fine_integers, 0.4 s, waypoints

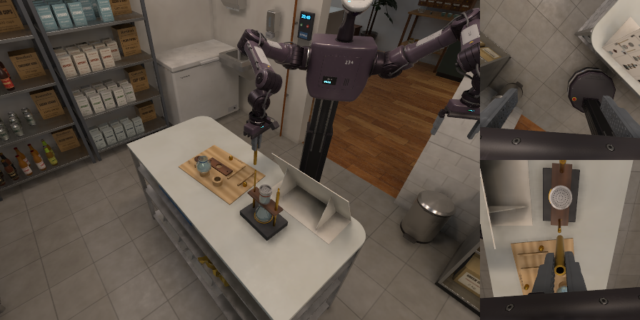R 570 -307 417, 0 -1 -100, 87 -50 0, 13. L 482 395 534, 0 0 -100, 0 -100 0, 110. Base. Camera 1441 -170 1087, -74 -18 -65, -23 97 0
56972,-30729,41695,27108,15724,-70,1271,48223,39490,53432,31412,-5,-32,11000,0,0,0

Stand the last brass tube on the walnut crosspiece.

57026,-30353,36636,27123,15731,-27,0,48223,39436,53444,31427,-6,-11,11000,-2,-12,3
